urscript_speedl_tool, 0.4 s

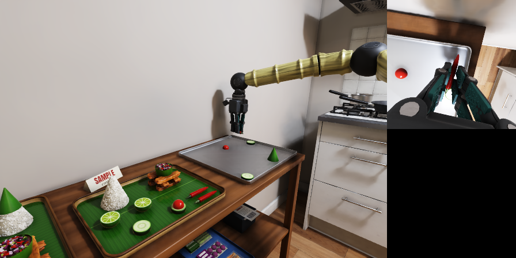R 218 278 1039, 0 100 0, 82 0 57, 13. Camera 1195, 0 26 97, 100 0 0

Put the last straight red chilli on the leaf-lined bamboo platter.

speedl(in_tool([-0.089, -0.155, -0.050, 0.01, -0.01, 0.48]), a=5)
rq_move(230)
